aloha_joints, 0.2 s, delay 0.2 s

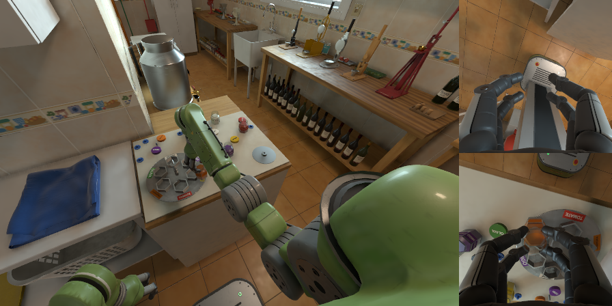R joints -8 12 68 33 119 149 22, 577 -130 124, -1 0 -100, -26 97 0, 20, tips 19 -18 146, 18 18 146, -18 18 146, -18 -19 146. L joints -4 -67 62 119 118 150 -127, 244 188 54, 1 0 -100, 36 -93 0, 40, tips 18 28 147, 18 -28 146, -18 -28 146, -18 28 147. Torso joints 734. Base. Camera 104 -35 710, 60 -30 -74, -45 -89 0
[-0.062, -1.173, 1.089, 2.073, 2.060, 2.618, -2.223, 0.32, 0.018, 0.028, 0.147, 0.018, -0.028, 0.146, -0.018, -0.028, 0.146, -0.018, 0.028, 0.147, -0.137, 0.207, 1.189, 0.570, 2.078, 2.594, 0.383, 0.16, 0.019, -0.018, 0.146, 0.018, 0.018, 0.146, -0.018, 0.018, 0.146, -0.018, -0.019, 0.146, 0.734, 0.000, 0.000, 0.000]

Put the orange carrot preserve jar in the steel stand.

[-0.060, -1.173, 1.087, 2.075, 2.062, 2.617, -2.223, 0.31, 0.018, 0.028, 0.147, 0.018, -0.028, 0.147, -0.018, -0.028, 0.147, -0.018, 0.028, 0.147, -0.326, 0.512, 0.895, 0.527, 2.150, 2.506, 0.501, 0.04, 0.018, 0.005, 0.134, 0.018, -0.016, 0.127, -0.018, -0.016, 0.128, -0.018, 0.016, 0.126, 0.734, 0.000, 0.000, 0.000]
